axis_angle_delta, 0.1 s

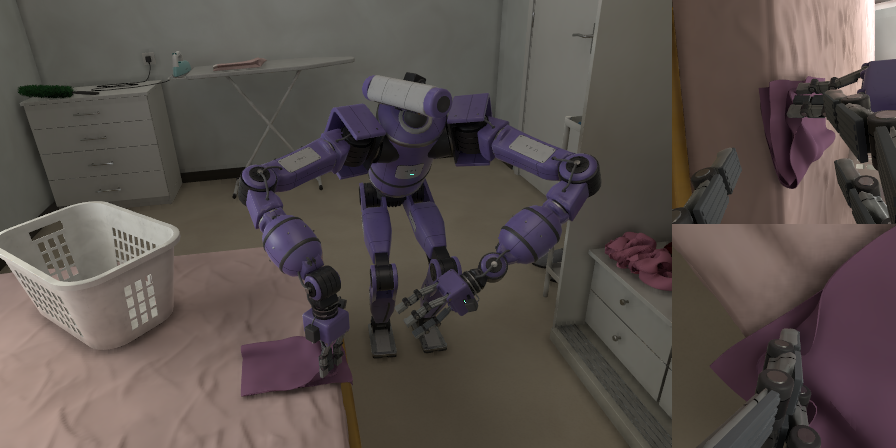R 657 -332 480, 0 0 -100, -72 -69 0, 0. L 631 -108 565, 16 -87 -46, 17 -44 88, 70. Camera 1687 -349 1375, -90 5 -43, 9 99 -7

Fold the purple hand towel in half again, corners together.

right position: -0.2 -0.1 -0.6; gripper: 1.6
left position: 0.0 0.0 0.0
